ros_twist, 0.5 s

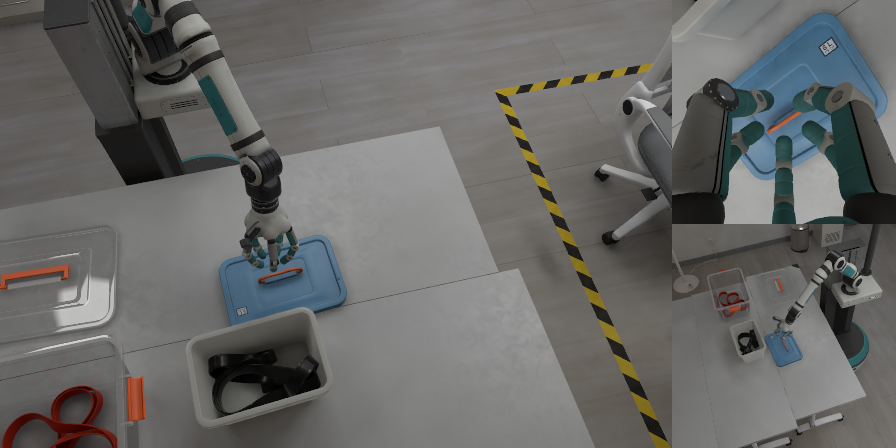R 236 -607 154, -9 -38 -92, -7 92 -38, 39, tips 0 -29 146, 26 -8 145, 16 21 146, -16 22 146, -27 -9 145. Camera 277 -1234 1345, 9 50 -86, 98 -22 -2

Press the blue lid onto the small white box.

twist: {linear: {x: 0.027, y: 0.051, z: -0.061}, angular: {x: 0.00, y: 0.00, z: 0.00}}
gripper: {position: 0.045}
thumb: {thumb_x: 0.000, thumb_y: 0.000, thumb_z: 0.000}
index: {index_x: 0.000, index_y: 0.000, index_z: 0.000}
middle: {middle_x: 0.000, middle_y: 0.000, middle_z: 0.000}
ring: {ring_x: 0.000, ring_y: 0.000, ring_z: 0.000}
little: {little_x: 0.000, little_y: 0.000, little_z: 0.000}
